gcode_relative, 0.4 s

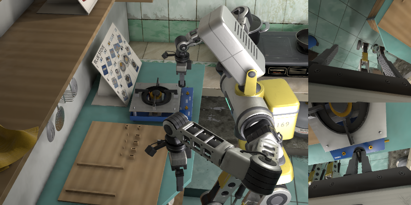R 203 -498 159, 0 0 -100, -23 -97 0, 11. L 340 250 321, 0 0 -100, 0 -100 0, 110. Base. Camera 467 1188 1338, -6 -79 -61, -99 11 -5

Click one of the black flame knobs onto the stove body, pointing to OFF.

T1 G91 G1 X-30.3 Y-29.7 Z-41.7 A0.2 B0.2 C0.8 S0.1
